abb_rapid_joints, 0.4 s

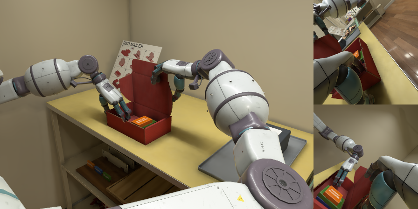R joints 119 27 -66 80 125 -53 -56, 831 115 1043, 13 54 -83, -10 84 53, 80, tips 19 7 153, 30 107 155, 6 106 154. L joints 100 64 -54 98 105 -72 -59, 752 327 875, 21 0 -98, -11 99 -2, 61, tips 21 -17 153, 30 -97 155, 6 -99 155. Torso joints 274. Base. Camera 141 -510 1377, 66 64 -40, 70 -72 0
T_ROB_R: MoveAbsJ [118.5,27.2,-66.2,80.4,124.7,-53.1,-56.0], vmax, fine, tool0;
T_ROB_R: g_MoveTo 79.6;
T_ROB_R: Set_thumb [18.6,6.7,152.9];
T_ROB_R: Set_index [30.3,107.0,154.6];
T_ROB_R: Set_middle [6.4,106.4,154.2];
T_ROB_L: MoveAbsJ [100.2,63.5,-53.8,97.9,105.4,-72.5,-58.9], vmax, fine, tool0;
T_ROB_L: g_MoveTo 60.7;
T_ROB_L: Set_thumb [21.1,-17.0,152.8];
T_ROB_L: Set_index [29.8,-97.3,155.1];
T_ROB_L: Set_middle [5.6,-98.9,154.9];
Set_torso [274.0];
Set_base [0.0,0.0,0.0];

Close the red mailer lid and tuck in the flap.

T_ROB_R: MoveAbsJ [110.5,29.2,-61.7,89.0,123.4,-37.0,-53.3], vmax, fine, tool0;
T_ROB_R: g_MoveTo 73.7;
T_ROB_R: Set_thumb [22.1,12.2,153.3];
T_ROB_R: Set_index [29.3,104.0,154.6];
T_ROB_R: Set_middle [5.7,104.9,154.3];
T_ROB_L: MoveAbsJ [100.2,63.2,-54.7,98.0,103.8,-72.9,-58.8], vmax, fine, tool0;
T_ROB_L: g_MoveTo 63.9;
T_ROB_L: Set_thumb [21.1,-16.9,152.8];
T_ROB_L: Set_index [32.7,-103.8,155.5];
T_ROB_L: Set_middle [5.6,-99.1,154.9];
Set_base [-0.1,0.0,0.0];
